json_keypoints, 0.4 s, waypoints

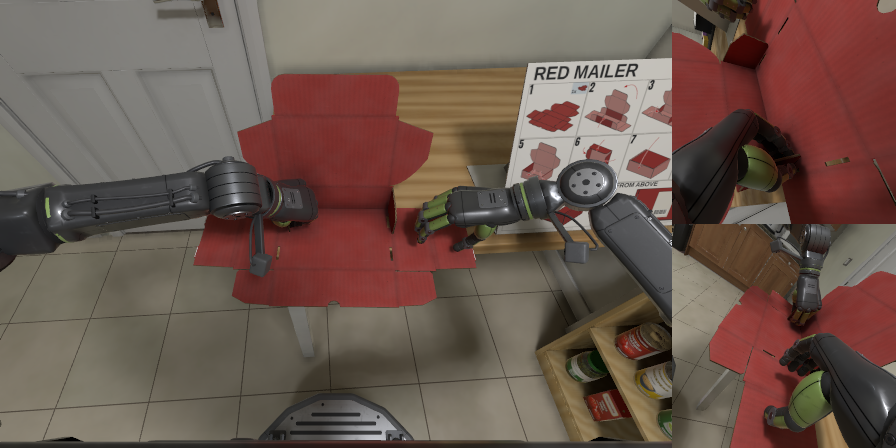R 412 -191 840, 5 30 -95, 13 94 30, 57, tips 15 11 124, 21 83 126, 4 83 125, -13 83 122, -28 85 109. L 473 90 817, 38 30 -88, -33 93 17, 0, tips 14 -36 124, 22 -49 122, 5 -51 123, -10 -43 56, -22 -42 51. Base. Head 0 54. Camera 92 -2 1333, 59 0 -81, 0 -100 0
{"right": {"points": [405.2, -227.2, 954.0, 406.6, -227.9, 828.0, 416.9, -155.0, 851.3], "thumb": [14.5, 10.8, 124.3], "index": [21.3, 83.3, 125.5], "middle": [3.9, 82.7, 125.3], "ring": [-12.9, 82.9, 121.5], "little": [-27.9, 85.3, 109.3]}, "left": {"points": [427.5, 54.0, 922.5, 469.9, 98.9, 819.1, 476.4, 80.3, 815.7], "thumb": [13.7, -36.1, 124.3], "index": [21.7, -48.8, 121.9], "middle": [5.4, -50.8, 122.9], "ring": [-10.0, -43.3, 55.6], "little": [-22.1, -42.4, 50.7]}, "base": [0.0, 0.0, 0.000], "head": [0.000, 0.944]}

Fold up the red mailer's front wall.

{"right": {"points": [343.8, -199.3, 968.5, 353.7, -174.5, 845.3, 374.9, -110.8, 884.2], "thumb": [14.6, 11.5, 124.3], "index": [21.2, 83.1, 125.5], "middle": [4.0, 82.5, 125.3], "ring": [-12.9, 83.1, 121.5], "little": [-28.0, 85.3, 109.3]}, "left": {"points": [428.3, 58.0, 909.3, 469.3, 104.2, 805.9, 475.8, 85.7, 802.2], "thumb": [16.6, -52.1, 119.1], "index": [22.1, -49.2, 122.5], "middle": [5.4, -50.6, 122.8], "ring": [-10.2, -43.5, 55.6], "little": [-21.7, -42.4, 50.7]}, "base": [0.0, -0.1, 0.000]}
